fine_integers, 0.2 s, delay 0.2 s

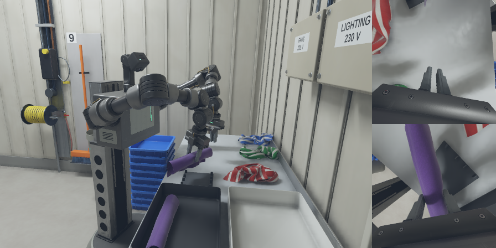R 475 -78 128, -25 7 -97, 92 -28 -26, 44. L 476 204 127, 0 0 -100, -96 29 0, 13. Base. Camera 906 -1037 558, -43 87 -25, 90 44 1
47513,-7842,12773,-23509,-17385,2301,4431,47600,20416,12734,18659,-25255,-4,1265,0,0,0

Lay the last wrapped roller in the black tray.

47506,-7856,12856,-23506,-17383,2303,3847,47583,20403,12744,18664,-25271,-21,1265,-1,0,80
